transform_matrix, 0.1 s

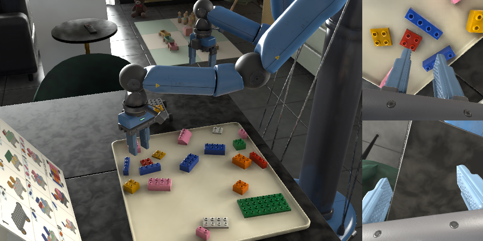R 283 -328 839, 1 -1 -100, -50 87 -1, 94. L 619 142 827, 0 0 -100, 86 51 0, 34. Base. Camera 747 1131 1542, -21 -82 -53, -97 26 -1
right matrix: -0.869 -0.495 0.011 0.283 -0.495 0.869 -0.006 -0.328 -0.007 -0.010 -1.000 0.839; gripper: 0.094
left matrix: -0.510 0.860 0.000 0.619 0.860 0.510 0.000 0.142 0.000 0.000 -1.000 0.827; gripper: 0.034
base: 0.000 0.000 0.000

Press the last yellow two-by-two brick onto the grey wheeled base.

right matrix: -0.869 -0.495 0.011 0.283 -0.495 0.869 -0.006 -0.328 -0.007 -0.011 -1.000 0.839
left matrix: -0.589 0.808 0.000 0.641 0.808 0.589 -0.001 0.192 -0.001 0.000 -1.000 0.823
